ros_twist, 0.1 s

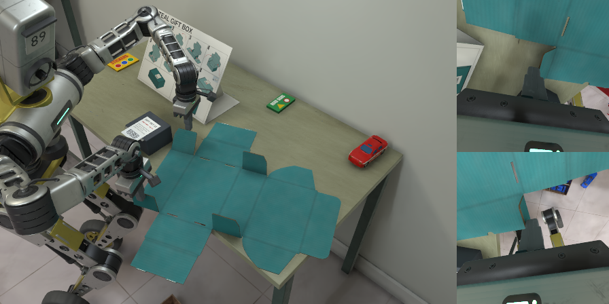R 358 -112 862, 1 6 -100, -19 -98 -7, 0. L 420 213 863, -1 -5 -100, -19 -98 5, 0. Base. Camera 757 -821 1818, -13 69 -71, 98 18 -1

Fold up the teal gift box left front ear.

right_twist: {linear: {x: 0.026, y: 0.121, z: -0.014}, angular: {x: 0.73, y: -0.12, z: 0.01}}
right_gripper: {position: 0.001}
left_twist: {linear: {x: -0.023, y: -0.126, z: -0.022}, angular: {x: -0.77, y: 0.16, z: 0.00}}
left_gripper: {position: 0.000}
cmd_vel: {linear: {x: 0.000, y: 0.000}, angular: {z: 0.00}}
